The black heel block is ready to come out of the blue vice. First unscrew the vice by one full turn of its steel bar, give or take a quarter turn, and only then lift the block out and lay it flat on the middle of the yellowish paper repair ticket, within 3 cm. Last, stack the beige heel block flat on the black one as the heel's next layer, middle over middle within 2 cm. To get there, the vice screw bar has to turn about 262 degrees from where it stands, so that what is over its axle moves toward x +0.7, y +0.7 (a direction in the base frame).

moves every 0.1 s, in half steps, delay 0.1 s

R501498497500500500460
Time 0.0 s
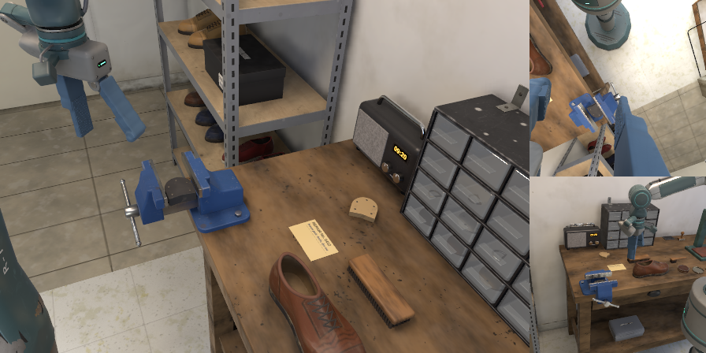C539 R430604399500600499407501536090e446511310

R499504498504502498460
R495512503506506494460
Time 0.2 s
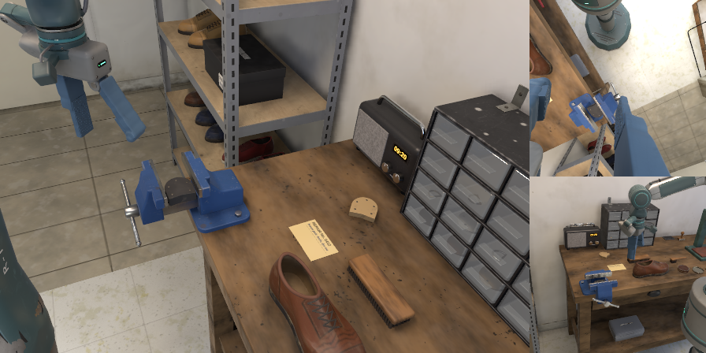C539 R430604399500600499407501536090e446511310

R489526506512512489500
R484542513517516484460
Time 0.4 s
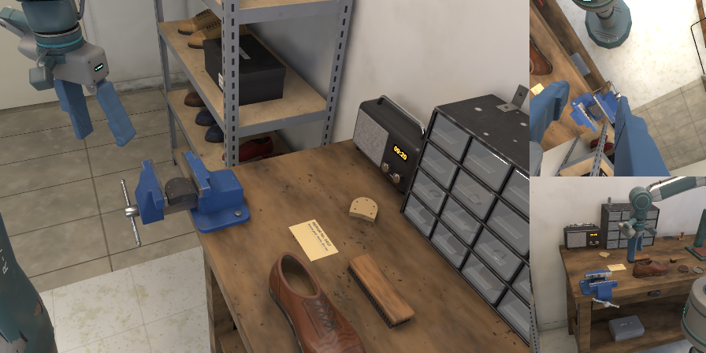C539 R429607400505600504409503540050e445511310

R482552514522520482460
R481556515523522479460
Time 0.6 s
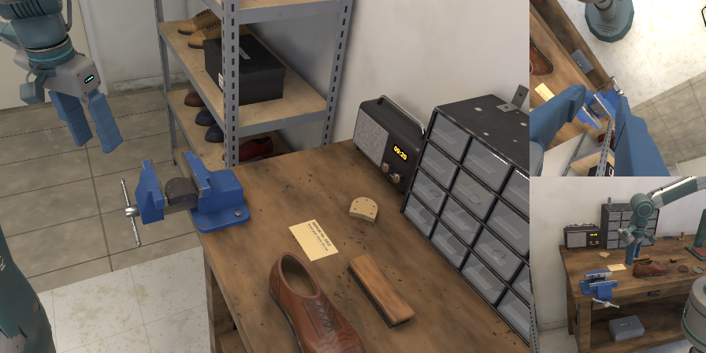C539 R427611401510599508411505545045e444511310

R479556516525522478464
R479558516525522478500
